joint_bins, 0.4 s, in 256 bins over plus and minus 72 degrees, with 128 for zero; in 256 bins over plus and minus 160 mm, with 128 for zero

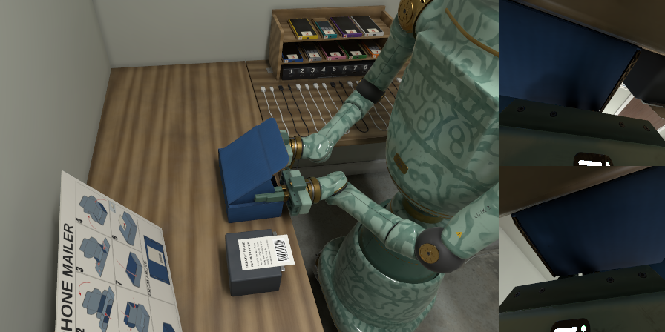R joints 4 22 -38 97 -76 -53 123, 502 -193 84, 99 -9 10, 9 100 4, 12. L joints 29 5 -74 77 -50 -85 130, 508 -11 81, 100 3 8, -2 100 -6, 2. Torso joints 349. Base. Camera 658 535 766, -15 -68 -71, -98 19 3

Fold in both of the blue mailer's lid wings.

113 143 133 162 176 134 84 38 128 128 128 127 127 128 129 1 128 128 128 128
